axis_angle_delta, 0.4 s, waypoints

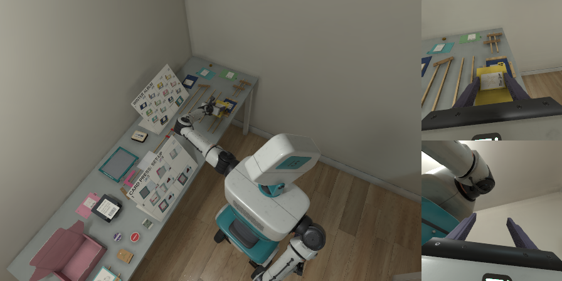R 117 -241 250, 41 18 89, 60 -79 -12, 90. L 479 702 74, 74 19 -64, 26 -97 1, 71. Base. Camera -340 -139 1487, 34 41 -85, 70 -71 -6

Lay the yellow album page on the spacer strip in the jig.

right position: 0.0 0.0 0.0
left position: 6.4 -0.5 -0.2; rotation: 0.41 0.34 0.84 0.3; gripper: 6.1
base: 0.0 0.0 0.0
